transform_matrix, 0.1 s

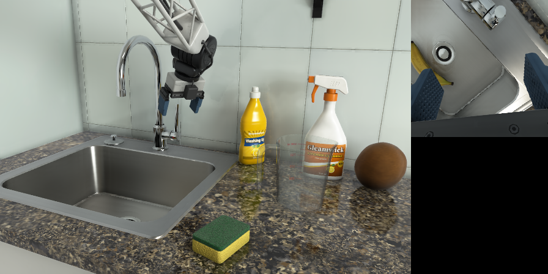R 703 801 160, -5 39 -92, 100 4 -4, 94. Camera 273 -94 366, 48 83 -28, 87 -50 1
matrix: -0.025 0.998 -0.054 0.703 0.919 0.044 0.392 0.801 0.394 -0.040 -0.918 0.160; gripper: 0.094

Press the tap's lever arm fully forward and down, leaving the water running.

matrix: -0.040 0.998 -0.057 0.703 0.916 0.060 0.397 0.807 0.399 -0.036 -0.916 0.158
